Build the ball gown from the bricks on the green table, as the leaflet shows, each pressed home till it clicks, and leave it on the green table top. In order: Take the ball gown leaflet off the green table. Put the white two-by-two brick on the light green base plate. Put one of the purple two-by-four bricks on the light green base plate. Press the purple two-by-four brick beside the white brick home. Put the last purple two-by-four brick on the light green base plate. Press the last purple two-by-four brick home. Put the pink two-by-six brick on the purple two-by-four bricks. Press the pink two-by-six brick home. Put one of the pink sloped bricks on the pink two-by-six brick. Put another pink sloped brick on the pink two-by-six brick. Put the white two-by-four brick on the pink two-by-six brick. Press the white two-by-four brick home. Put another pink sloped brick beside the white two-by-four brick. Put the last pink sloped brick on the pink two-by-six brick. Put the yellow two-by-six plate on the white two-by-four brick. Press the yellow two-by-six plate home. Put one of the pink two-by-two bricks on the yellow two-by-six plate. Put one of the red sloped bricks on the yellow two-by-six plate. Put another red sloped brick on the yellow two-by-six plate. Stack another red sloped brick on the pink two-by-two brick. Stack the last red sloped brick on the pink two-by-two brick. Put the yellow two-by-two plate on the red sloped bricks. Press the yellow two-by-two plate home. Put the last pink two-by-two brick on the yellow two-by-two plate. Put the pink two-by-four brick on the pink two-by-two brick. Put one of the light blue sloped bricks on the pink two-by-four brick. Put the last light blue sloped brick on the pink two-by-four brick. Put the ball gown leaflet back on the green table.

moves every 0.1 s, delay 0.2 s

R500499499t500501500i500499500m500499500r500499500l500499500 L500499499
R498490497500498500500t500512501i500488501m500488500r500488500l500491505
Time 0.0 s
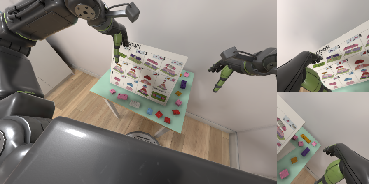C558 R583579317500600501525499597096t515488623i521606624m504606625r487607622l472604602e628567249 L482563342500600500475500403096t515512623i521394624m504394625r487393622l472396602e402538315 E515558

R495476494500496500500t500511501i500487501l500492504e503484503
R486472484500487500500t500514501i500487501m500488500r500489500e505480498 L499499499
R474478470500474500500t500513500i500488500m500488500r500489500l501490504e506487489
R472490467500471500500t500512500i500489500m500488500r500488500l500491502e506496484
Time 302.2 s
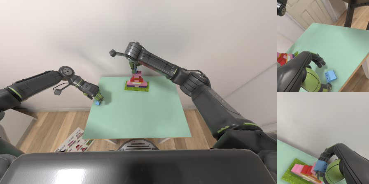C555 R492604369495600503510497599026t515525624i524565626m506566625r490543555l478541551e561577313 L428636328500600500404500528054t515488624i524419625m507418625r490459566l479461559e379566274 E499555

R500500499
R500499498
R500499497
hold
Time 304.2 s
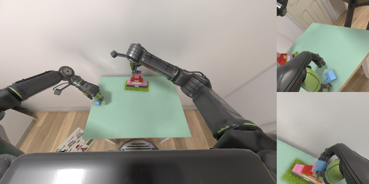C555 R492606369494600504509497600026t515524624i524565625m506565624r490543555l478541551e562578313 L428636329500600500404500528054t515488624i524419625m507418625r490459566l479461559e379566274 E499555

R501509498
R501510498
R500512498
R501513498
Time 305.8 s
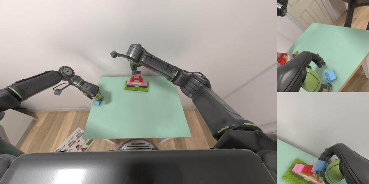C555 R492606369494600503509497600026t515524624i524565625m506565624r490543555l478541551e561578312 L428636328500600500404500528054t515488624i524419625m507418625r490459566l479461559e379566274 E499555

Rt500499500i500501500m500501500 L502520500t500495500i500505500m500504500
R501498499t500497500i501503500m500503500 L501517500t500496500i500504500m500504500
Rt500496500i501505500m500505500 L501509499t500496500i500504500m500504500
R501496499t500489500i500514500m500514501r500499504l501499504 L501502498t500496500i500504500m500504500
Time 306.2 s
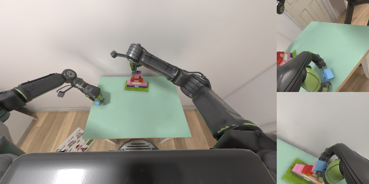C555 R492606368494600503509498600029t515522624i524566625m506567624r490543555l478541551e561578312 L428644329500600500404500529045t515483624i524424625m507422625r490459566l479461559e381569275 E499555

R503484498500498500500t500492500i499512500m500511501l500499503 Lt500496500i500504500m500504500
R509473496500494500500t500495500i499508500r500498507l501498506 Lt500496500i500504500m500504500
R526477492500482499500r500499504l500499503 Lt500496500i500504500m500504500
R543488488499470498500t500501500r500500502 Lt500496500i500504500m500504500
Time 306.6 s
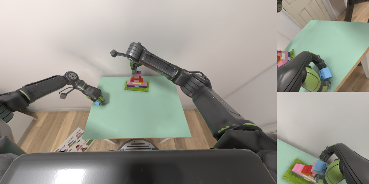C555 R493601368494600503507497600050t515513625i524579625m506579625r490541559l478540554e563576313 L428645329500600500404500529035t515478624i524429625m507428625r490459566l479461559e381570275 E499555

R552499485498464498500r500500502l500500502 Lt500496500i500504500m500504500
R553506484499462498500r500500502 Lt500501500i500499500m500504500
R551514484500463498500e556501471 Lt500495499i500502500m500501500
R547524485500466498500r500500502l501500502 Lt501485496i499506498m499505498r500500498l500500498
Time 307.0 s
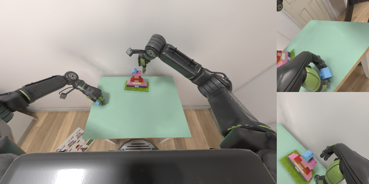C555 R511598363497600500463499593050t515514624i524580625m506579625r490541563l478539557e589577306 L428645329500600500404500529029t515476625i524432625m507432625r490459566l479461559e380570275 E499555

R531540489500478499500r500500502 Lt502475492i498511497m499509496r500500497l501500497
R515553495500490499500 Lt502474492i498512497m499511496
R505550498499496499500 Li498513497m500512496r500500497l501499497
R502536499 Lr500500497
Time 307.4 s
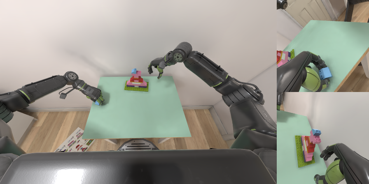C555 R527612358500600500429499571050t515514624i524580625m506579625r490541565l479539559e602582295 L428645329500600500404500529026t515474624i523432625m506432625r490459563l479461557e380570276 E499555

R501518498 Li499513496l500500498
R501504499501500500500 Lr500500497l500500498
R500499499
Lr500499497l500499498
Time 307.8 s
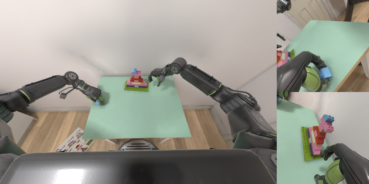C555 R528625358500600500428500569050t515514624i524580625m506579625r490541566l479539560e602585292 L428645329500600500404500529026t515474624i524433625m507432625r490460560l479460554e380570275 E499555

hold
hold
L500484499r500499498l500499499
R501499499 L500466499
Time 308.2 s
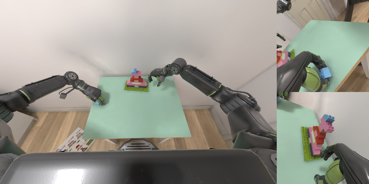C555 R528625358500600500428500569050t515514624i524580625m506579625r490541566l479539560e602586292 L428645329500600500404500529026t515474624i524433625m507432625r490459557l478459552e380570275 E499555

L501449499
L501439499e492476494
L500435498e494475497
L501435499500499500500
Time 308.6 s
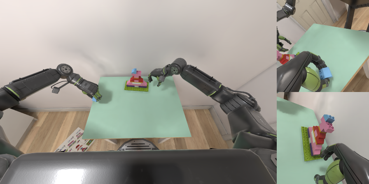C555 R528625358500600500428500569050t515514624i524580625m506579625r490541566l479539560e602586292 L428625329500600500404500528026t515474624i524433625m507432625r490458556l478459551e377562273 E499555

L507436502500495500500
L515439506499490500500
L531454514499480500500
L545470522500470499500e507488514
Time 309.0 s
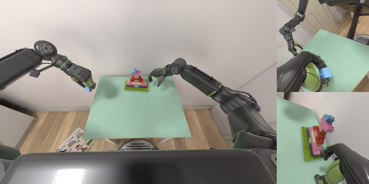C555 R528625358500600500428500569050t515514624i524580625m506579625r490541566l479539560e602586292 L431598330500600500402500520026t515474624i524433625m507432625r490458556l478459551e376554272 E499555

L552485526500464499500
L555495527500462499500
L553500526501463499500
L551500526502464500500
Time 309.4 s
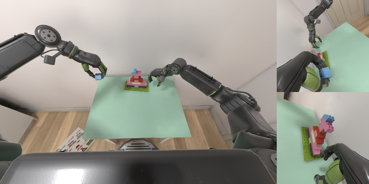C555 R528625358500600500428500569050t515514624i524580625m506579625r490541566l479539560e602586292 L452590342500600500405500470026t515474624i524433625m507432625r490458556l478459551e380550280 E499555

L551500525502464500500
L551500525502465500500
L553501526501463500500e548497541
L554501528501462500500
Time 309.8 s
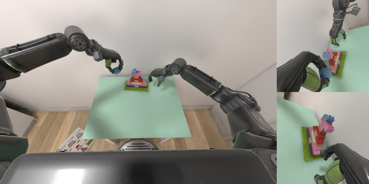C555 R528625358500600500428500569050t515514624i524580625m506579625r490541566l479539560e602586292 L474589353500600502433501426026t515474624i524433625m507432625r490458556l478459551e393545294 E499555

L553509527502463500500
L550521525502465501500
L536529518502474501500
L518532509501486501500
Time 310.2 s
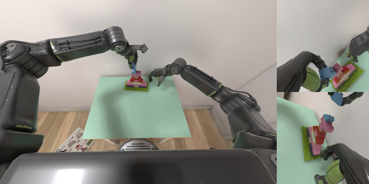C555 R528625358500600500428500569050t515514624i524580625m506579625r490541566l479539560e602586292 L496593366499600503482503402026t515474624i524433625m507432625r490458556l478459551e420545311 E499555

L505525503501494500500
hold
hold
hold
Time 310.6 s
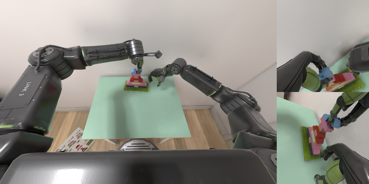C555 R528625358500600500428500569050t515514624i524580625m506579625r490541566l479539560e602586292 L501603368498600504495504400026t515474624i524433625m507432625r490458556l478459551e429551313 E499555

hold
hold
L499500499
L498500499
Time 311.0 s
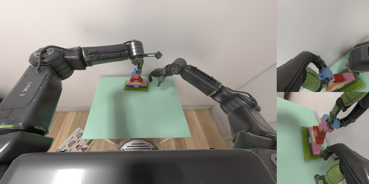C555 R528625358500600500428500569050t515514624i524580625m506579625r490541566l479539560e602586292 L501603368498600504495504400026t515474624i524433625m507432625r490458556l478459551e429551313 E499555

hold
L498499498
hold
L499499499
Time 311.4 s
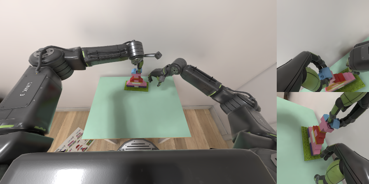C555 R528625358500600500428500569050t515514624i524580625m506579625r490541566l479539560e602586292 L501604368498600504495504400026t515474624i524433625m507432625r490458556l478459551e429551313 E499555

hold
L498501499
L496502498499499500500
L495502498
L495502500
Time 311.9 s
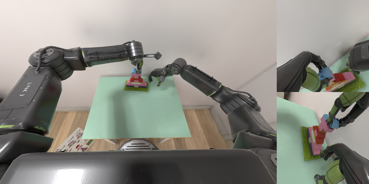C555 R528625358500600500428500569050t515514624i524580625m506579625r490541566l479539560e602586292 L500604368497600503496503400026t515474624i524433625m507432625r490458556l478459551e428551313 E499555

L496503501t504475492m499512495r499499500
L497502501e500500500
L498502500e500498500
L498503501
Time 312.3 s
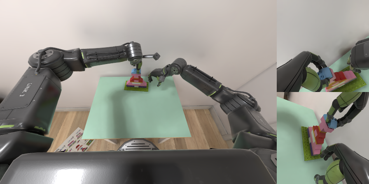C555 R528625358500600500428500569050t515514624i524580625m506579625r490541566l479539560e602586292 L499606369498600503496503400026t516474624i524433625m506433625r490457556l478459551e427552313 E499555

L498504501
L498506500
L498507500
L498509500
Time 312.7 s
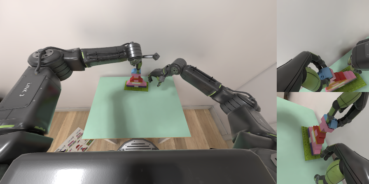C555 R528625358500600500428500569050t515514624i524580625m506579625r490541566l479539560e602586293 L499606369498600504496503400026t516474624i524433625m506433624r490457556l478459551e428552313 E499555

L498509499
L498509499
L498510499
L498512499
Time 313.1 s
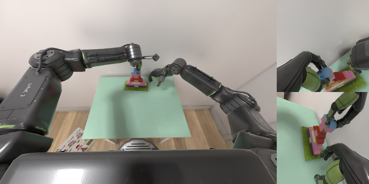C555 R528625358500600500428500569050t515514624i524580625m506579625r490541566l479539560e601586293 L499607370498600504496504400026t515474624i524433625m506433624r490457556l478459551e428553313 E499555

L498514499
L499499500500500500500t502474492m500510497
L499498499499500500500
L499500499
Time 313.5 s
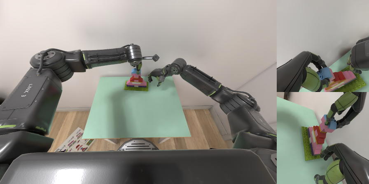C555 R528625358500600500428500569050t515514624i524580625m506579625r490541566l479539560e601586293 L499607370498600504495503400026t515474624i524433625m506433624r490457556l478459551e428553313 E499555

hold
hold
hold
hold
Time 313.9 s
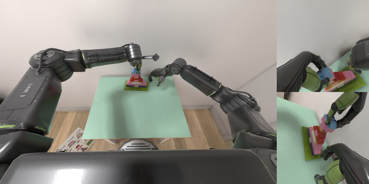C555 R528625358500600500428500569050t515514624i524580625m506579625r490541566l479539560e602586292 L499607369498600503496503400026t515474624i524433625m507433624r490457556l478459551e427553313 E499555

L499499498
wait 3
R502486498500501500500t500498500i500502500m500502500 Lt501487497i499506499m499506498
R506472496500502500500 L499499499t501500500i500501500m500501500
R516460491500504500500 Lt500502500i500498500m500498500
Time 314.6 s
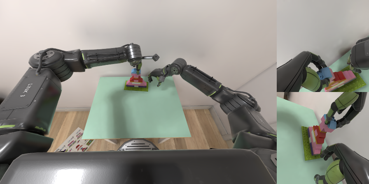C555 R528625358500600500428500569050t515514624i524580625m506579625r490541566l479539560e602585292 L499607369498600503496503400026t515474624i524433625m507433624r490457556l478459551e427553313 E499555

R526455486500507500500 Lt500504500i500496500m500496500
R535456483500509500500 Lt500510499i500489500m500489500r500501502l500500502
R539458481500509500500 L499497499t500516499i500483500m500483500r500501504l500501504
R541460480500510500500 L499486499t500512500i500488500m500488501l500501503
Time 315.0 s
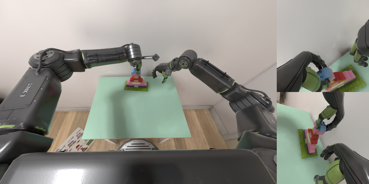C555 R537607353500600501434500575054t515513624i524581625m506581625r490541566l479539560e611577288 L499607369498600503496503400033t515478625i524430625m506430625r490457556l478459551e427553313 E499555

R541461480500511500500 L495475498r500501506l501503504
R541462479499511500500 L479475491499502500500i500499500l501502503
R539466480499510500500 L461483484499504499500r500501505l501501504e460489487
R531477484500508500500e517481473 L449495481499504499500t500499500r500500502l501500502
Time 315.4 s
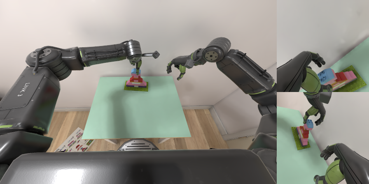C555 R555591345500600501446499584054t515513624i524581625m506581625r490541566l479539560e623567276 L497601368498600503495503400060t515491624i524416625m507416625r490459562l478461556e422549311 E499555

R522487488500505500500 L446505480498505499500r500500502
R511495494 L452518481498505499500l500500501
R503499498499501500500 L460529485498504499500
R500500500 L477541491
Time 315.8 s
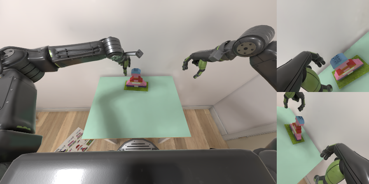C555 R568582340500600501455499589054t515513624i524581625m506581625r490541566l479539560e629561267 L476600360500600501488501401060t515491624i524416625m506416626r490459565l479461559e401550301 E499555

L492549497
L499544499e503521500
L500531499e504513501
L500514499
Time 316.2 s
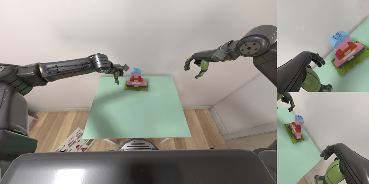C555 R568583339500600500456500590054t515513624i524581625m506581625r490541566l479539560e629561267 L468619357500600499485499401060t515491624i524416625m506416626r490459566l478461560e397560297 E499555

L500504499
L499499499
hold
hold
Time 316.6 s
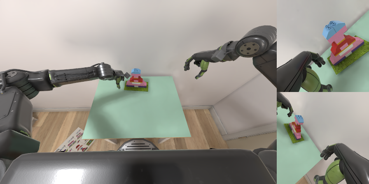C555 R568583339500600500456500590054t515513624i524581625m506581625r490541566l479539560e629561267 L468626357500600499485499401060t515491624i524416625m506416626r490459566l478461560e397562297 E499555

hold
hold
R498498499
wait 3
B499503501
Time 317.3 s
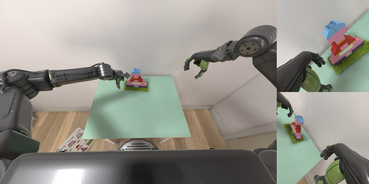C555 R568583339500600500456500590054t515513624i524581625m506581625r490541566l479539560e629561267 L468625357500600500486500401060t515491624i524416625m506416626r490459566l478461560e397561297 E499555

B494511503
B488522506
B482534510
R494496496 B477543513
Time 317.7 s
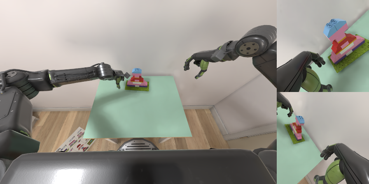C555 R567583339499600499456500590054t515513624i524581625m506581625r490541566l479539560e626561266 L467626356499600499485499401060t515491624i524416625m506416626r490459566l478461560e394561296 E499555

B473550514
B471554515
B471555516
B472552516
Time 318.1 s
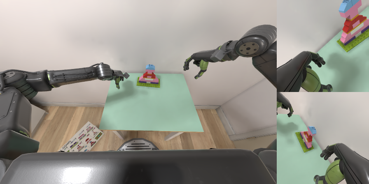C555 R568582339500600500456500590054t515513624i524581625m506581625r490541566l479539560e632561268 L468625357500600500486500401060t515491624i524416625m506416626r490459566l478461560e400561299 E499555

B474549515
B477542512
B482533509
B488523507
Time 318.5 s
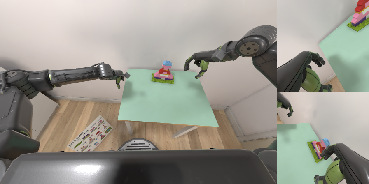C555 R568582340500600500456500590054t515513624i524581625m506581625r490541566l479539560e630561267 L468625357500600500486500401060t515491624i524416625m506416626r490459566l478461560e398561298 E499555

B494512504
B499507502
B505512503
B510525507
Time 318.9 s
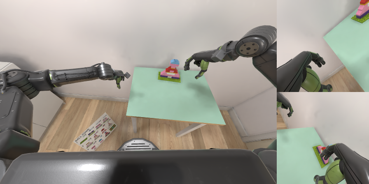C555 R569583340500600500456500590054t515513624i524581625m506581625r490541566l479539560e629561267 L468625357500600500485500401060t515491624i524416625m506416626r490459566l478461560e398562298 E499555

B513539512
B516549515
B518556516
B519558516
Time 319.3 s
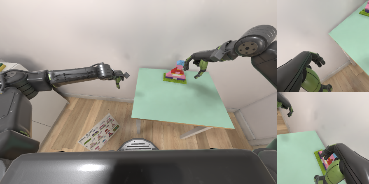C555 R566583340500600500456500590054t515513624i524581625m506581625r490541566l479539560e627561268 L466625357500600500486500401060t515491624i524416625m506416626r490459566l478461560e395561297 E499555

B518556516
B517552516
B515544514
B512535510
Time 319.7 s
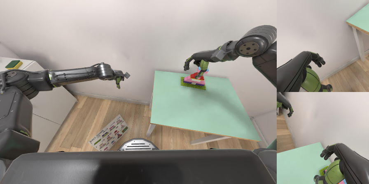C555 R568583339500600500456500590054t515513624i524581625m506581625r490541566l479539560e632561265 L468626356500600499485499401060t515491624i524416625m506416626r490459566l478461560e401561297 E499555

B508524507
B503511503
hold
hold
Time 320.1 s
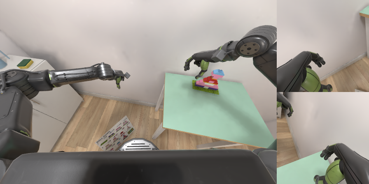C555 R569583339500600500456501590054t515513624i524581625m506581625r490541566l479539560e631561266 L469626356501600499486499401060t515491624i524416625m506416626r490459566l478461560e399561297 E499555

hold
hold
hold
hold
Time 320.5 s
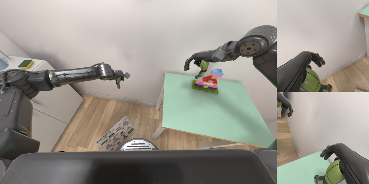C555 R568583340500600500456500590054t515513624i524581625m506581625r490541566l479539560e628561267 L467625357500600500486500401060t515491624i524416625m506416626r490459566l478461560e396561298 E499555

hold
hold
hold
hold
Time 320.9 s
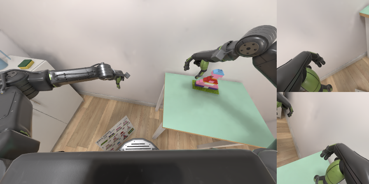C555 R568583339500600500456500590054t515513624i524581625m506581625r490541566l479539560e629561267 L468625357500600500486500401060t515491624i524416625m506416626r490459566l478461560e397561297 E499555

R499501499 L499502499
R499506499e500508501 L499507499e500508500
R499512499e499515501 L499512499e500514500
R499518499e500518501 L499517499e501518500
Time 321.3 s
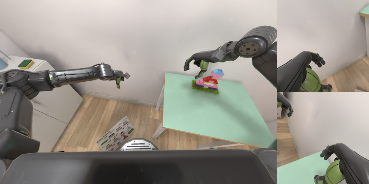C555 R568583339500600500456500590054t515513624i524581625m506581625r490541566l479539560e629561267 L468626357500600500486500401060t515491624i524416625m506416626r490459566l478461560e397562297 E499555

R499521499e500519499 L500521500e501521500
R499520499e500519499 L500522499e501521500
R499516499e500516500 L500516499e500516500
R499515499e500517501 L499515499e500516500
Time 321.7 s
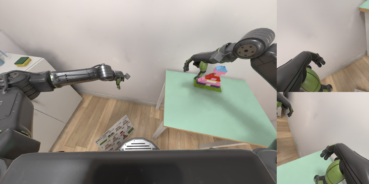C555 R568585339500600500456500590054t515513624i524581625m506581625r490541566l479539560e629562266 L468628357500600499486499401060t515491624i524416625m506416626r490459566l478461560e397563297 E499555

R499516499e500518501 L499517499e500518500
R499516499e500519501 L499517499e500518500
R500518499e500520500 L500518499e500519500
R499518499e500519501 L500517499e500519500
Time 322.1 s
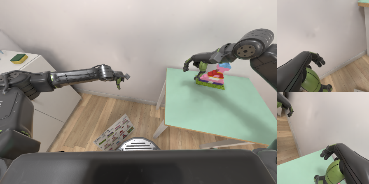C555 R568585339500600500456500590054t515513624i524581625m506581625r490541566l479539560e629561267 L468628357500600499486500401060t515491624i524416625m506416626r490459566l478461560e397563297 E499555

R499518499e500520501 L500518499e500520500
R499518499e500521501 L499519499e500520500
R499520499e500521500 L499520499e500521500
R499519499e500521500 L499519500e500521500
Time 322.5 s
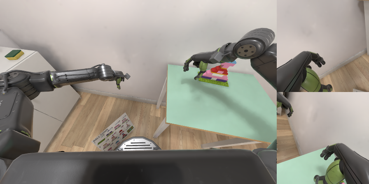C555 R568584340500600500456500590054t515513624i524581625m506581625r490541566l479539560e629560267 L468627357500600499485499401060t515491624i524416625m506416626r490459566l478461560e397561298 E499555

R500519499e500521500 L499519500e500520500
R500519499e500521500 L499520499e500520500
R499519499e500521501 L500520499e500521500
R499518499e500521501 L500518499e500520500
